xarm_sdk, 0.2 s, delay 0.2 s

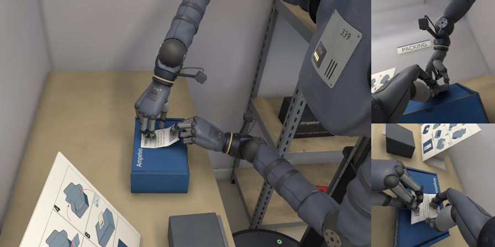R 455 -157 93, -6 -10 -99, 56 82 -12, 30, tips 15 24 124, 23 70 126, 6 69 126, -10 40 67, -21 39 60. L 399 -137 104, 79 -37 -49, -57 -12 -81, 0, tips 15 -40 124, 23 -51 125, 6 -53 125, -10 -43 56, -22 -42 51. Base. Camera 458 593 723, -9 -78 -63, -100 5 8
right.set_servo_cartesian([455.0, -157.4, 92.5, -173.2, 0.6, 145.5])
right.set_gripper_position(268)
right.move_thumb(15.1, 24.3, 124.1)
right.move_index(22.7, 69.8, 125.7)
right.move_middle(6.4, 69.4, 125.9)
right.move_ring(-9.9, 40.1, 66.5)
right.move_little(-20.8, 38.9, 59.5)
left.set_servo_cartesian([398.8, -136.7, 104.4, -121.1, -17.9, -104.9])
left.set_gripper_position(0)
left.move_thumb(14.8, -40.2, 123.9)
left.move_index(23.5, -51.0, 125.5)
left.move_middle(6.1, -53.3, 125.0)
left.move_ring(-10.0, -42.8, 56.1)
left.move_little(-21.8, -41.7, 51.2)
base.move(0.0, 0.0, 0.0)

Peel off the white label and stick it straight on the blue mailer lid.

right.set_servo_cartesian([447.7, -159.2, 84.5, -171.9, 0.1, 145.7])
right.set_gripper_position(285)
right.move_thumb(15.4, 23.6, 124.1)
right.move_index(25.7, 71.9, 125.7)
right.move_middle(6.4, 70.2, 126.5)
right.move_ring(-9.9, 40.2, 66.7)
right.move_little(-20.5, 38.9, 59.3)
left.set_servo_cartesian([398.9, -136.9, 104.3, -121.1, -17.9, -104.9])
left.move_thumb(15.7, -46.6, 122.6)
left.move_index(22.5, -46.9, 124.0)
left.move_middle(5.9, -51.3, 124.0)
left.move_ring(-10.1, -43.1, 56.0)
left.move_little(-21.2, -40.9, 51.7)
base.move(-0.1, 0.0, 0.0)
